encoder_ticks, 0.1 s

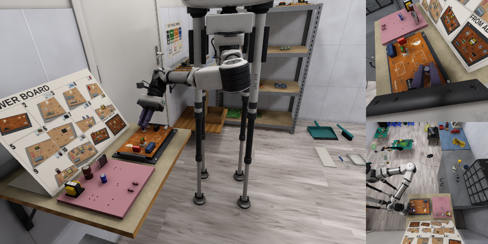R joints -7 92 100 137 140 97 -109, 546 -347 40, 68 -28 -68, -38 -92 0, 14. Torso joints 633. Base. Camera 1258 -48 437, -87 -16 -47, -15 99 -6
1973,3097,3187,3610,3643,3157,811,14,633,0,0,2048

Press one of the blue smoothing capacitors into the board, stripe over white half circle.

1973,3094,3194,3608,3650,3154,809,8,633,0,0,2048
